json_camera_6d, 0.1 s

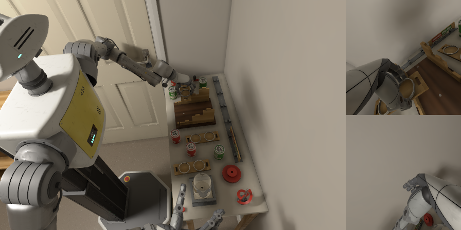R 79 239 598, 53 -72 45, 82 57 -5, 104, tips 9 -10 133, 25 112 135, 7 113 135, -11 113 131. L 77 -136 1292, 14 56 81, -99 14 7, 52, tips 13 -14 134, 26 -82 135, 7 -82 135, -12 -46 60. Base. Camera 1894, -11 -59 -80
{"right": {"position": [0.079, 0.239, 0.598], "rotation": [0.220, -0.398, -0.891, 0.818, 0.573, -0.055], "gripper": 0.104, "thumb": [0.009, -0.010, 0.133], "index": [0.025, 0.112, 0.135], "middle": [0.007, 0.113, 0.135], "ring": [-0.011, 0.113, 0.131]}, "left": {"position": [0.077, -0.136, 1.292], "rotation": [0.074, 0.813, -0.578, -0.987, 0.143, 0.074], "gripper": 0.052, "thumb": [0.013, -0.014, 0.134], "index": [0.026, -0.082, 0.135], "middle": [0.007, -0.082, 0.135], "ring": [-0.012, -0.046, 0.060]}, "base": [0.000, 0.000, 0.000]}

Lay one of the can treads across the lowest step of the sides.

{"right": {"position": [0.080, 0.239, 0.598], "rotation": [0.220, -0.397, -0.891, 0.818, 0.573, -0.054], "gripper": 0.104, "thumb": [0.009, -0.010, 0.133], "index": [0.025, 0.112, 0.135], "middle": [0.007, 0.113, 0.135], "ring": [-0.011, 0.113, 0.131]}, "left": {"position": [0.074, -0.088, 1.261], "rotation": [0.076, 0.819, -0.569, -0.987, 0.145, 0.077], "gripper": 0.037, "thumb": [0.014, -0.044, 0.128], "index": [0.024, -0.067, 0.132], "middle": [0.006, -0.068, 0.131], "ring": [-0.012, -0.046, 0.060]}, "base": [0.000, 0.000, 0.000]}
